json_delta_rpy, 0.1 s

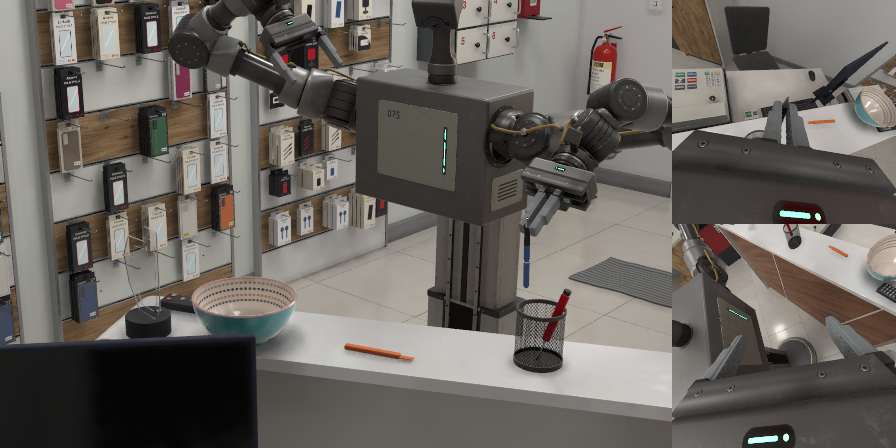R 317 -125 1491, -2 74 -68, 97 -15 -19, 110. L 483 513 1344, 84 2 -54, 6 -100 7, 8. Camera 1859 1368 1875, -70 -64 -32, -68 73 0

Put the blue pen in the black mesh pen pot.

{"left": {"position": {"x": -1.4, "y": 0.2, "z": -6.0}, "rotation": {"roll": 0.8, "pitch": -0.9, "yaw": -1.0}, "grip": 0.00}}
